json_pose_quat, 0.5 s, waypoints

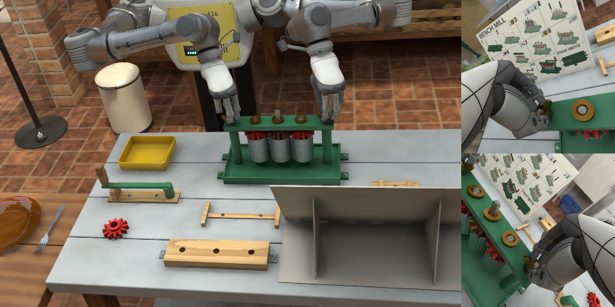R 576 135 189, 0 0 -100, 93 36 0, 14, tips 16 34 134, 25 65 135, 6 65 135, -11 46 61. L 591 384 190, 1 0 -100, -93 -36 0, 14, tips 16 -35 134, 26 -65 135, 6 -64 134, -11 -45 62. Camera 1725 368 1006, -76 -17 -63, -10 99 -14
{"right": {"position": [0.576, 0.135, 0.189], "rotation": [0.001, -0.564, -0.826, -0.002], "gripper": 0.014, "thumb": [0.016, 0.034, 0.134], "index": [0.025, 0.065, 0.135], "middle": [0.006, 0.065, 0.135], "ring": [-0.011, 0.046, 0.061]}, "left": {"position": [0.591, 0.384, 0.190], "rotation": [0.000, -0.825, 0.566, -0.003], "gripper": 0.014, "thumb": [0.016, -0.035, 0.134], "index": [0.026, -0.065, 0.135], "middle": [0.006, -0.064, 0.134], "ring": [-0.011, -0.045, 0.062]}}

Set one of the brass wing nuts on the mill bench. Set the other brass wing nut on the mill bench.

{"right": {"position": [0.578, 0.132, 0.212], "rotation": [0.001, -0.571, -0.821, 0.000], "gripper": 0.000, "thumb": [0.016, 0.047, 0.130], "index": [0.024, 0.061, 0.134], "middle": [0.007, 0.060, 0.133]}, "left": {"position": [0.592, 0.387, 0.212], "rotation": [0.000, -0.822, 0.569, -0.003], "gripper": 0.000, "thumb": [0.016, -0.045, 0.131], "index": [0.025, -0.059, 0.133], "middle": [0.006, -0.060, 0.133], "ring": [-0.011, -0.046, 0.060]}}
